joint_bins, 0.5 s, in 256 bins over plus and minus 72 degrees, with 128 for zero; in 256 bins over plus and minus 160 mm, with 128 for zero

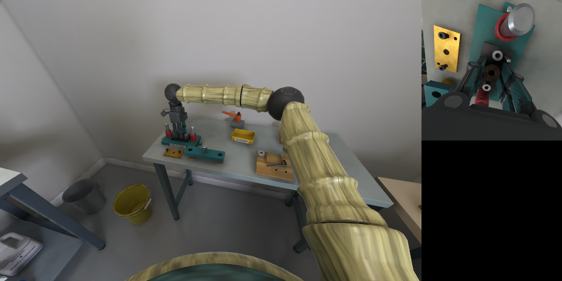R joints 103 14 79 79 104 85 -8, 819 97 916, 0 0 -100, 94 -33 0, 34. Torso joints 524. Camera 137 -9 1384, 78 -8 -62, -10 -99 0

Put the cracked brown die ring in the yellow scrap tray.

130 128 131 127 129 132 128 0 127
